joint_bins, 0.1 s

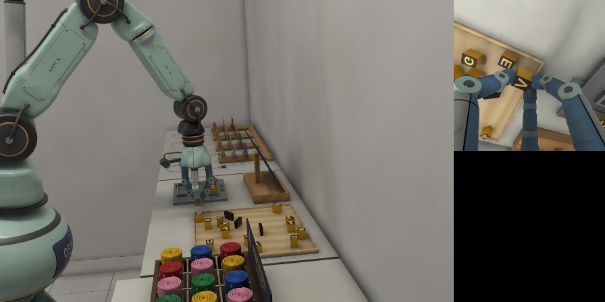R joints -18 27 116 -6 30 -61, 401 138 867, 1 0 -100, 10 99 0, 14, tips 0 -27 147, 7 5 147, -7 5 147. Torso joints 268. Base. Camera 403 -1138 1326, 6 96 -25, 99 -8 -6

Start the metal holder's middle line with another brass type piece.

120 130 124 126 130 102 0 128 128 128 128 128 128 128 128 128 128 128 128 128
